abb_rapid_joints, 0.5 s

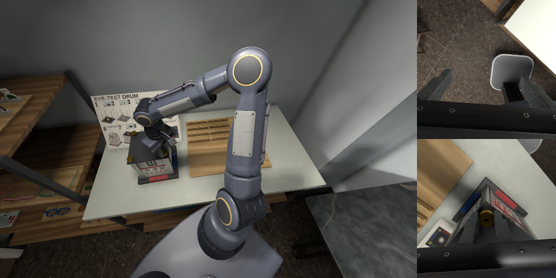R joints 17 28 39 108 -41 64 -150, 420 -156 1048, 0 0 -100, -23 97 -1, 23. L joints 4 9 -1 90 -20 79 -2, 423 331 1174, 0 0 -100, 0 -100 0, 110. Torso joints 594. Base. Head -42 52. Camera 28 -50 1601, 46 -41 -79, -67 -74 0
T_ROB_R: MoveAbsJ [16.8,28.1,38.9,108.1,-41.4,63.8,-150.0], vmax, fine, tool0;
T_ROB_R: g_MoveTo 23.3;
T_ROB_L: MoveAbsJ [4.5,9.4,-1.2,90.0,-20.1,79.3,-2.1], vmax, fine, tool0;
T_ROB_L: g_MoveTo 110.0;
Set_torso [593.7];
Set_base [0.0,0.0,0.0];
Set_head [-42.2,52.0];

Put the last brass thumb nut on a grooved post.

T_ROB_R: MoveAbsJ [16.8,28.4,38.7,108.2,-41.6,63.6,-149.9], vmax, fine, tool0;
T_ROB_R: g_MoveTo 14.3;
T_ROB_L: MoveAbsJ [4.5,9.5,-1.2,89.9,-20.1,79.3,-2.1], vmax, fine, tool0;
